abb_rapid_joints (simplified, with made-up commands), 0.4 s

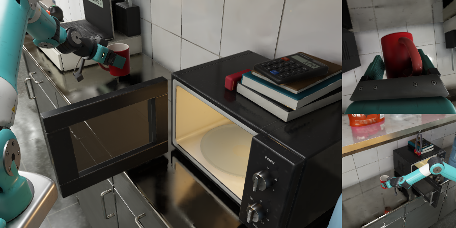R joints -14 51 84 38 1 31, 882 -101 228, 69 -45 -57, 55 84 0, 77. Torso joints 952. Camera -123 -497 682, 83 16 -54, 19 -98 0
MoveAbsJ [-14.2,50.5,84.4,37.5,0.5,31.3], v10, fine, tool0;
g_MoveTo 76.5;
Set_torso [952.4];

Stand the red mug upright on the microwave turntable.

MoveAbsJ [-13.3,44.5,93.1,37.5,-2.0,33.2], v100, fine, tool0;
g_MoveTo 66.0;
